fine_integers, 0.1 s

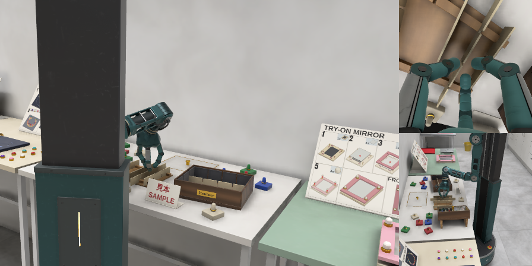R 322 -134 57, 13 -7 -99, -48 -87 0, 22, tips 0 -19 153, 17 10 152, -17 10 152. Base. Camera -1104 -286 538, 97 -3 -23, -1 -100 6
32215,-13372,5655,29986,-7759,2211,2153,0,-1867,15279,1668,963,15218,-1669,964,15243,0,0,0

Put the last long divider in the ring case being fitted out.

32198,-13372,4247,29988,-7754,2020,1220,0,-1345,15279,1295,779,15218,-1295,779,15240,3,0,-3
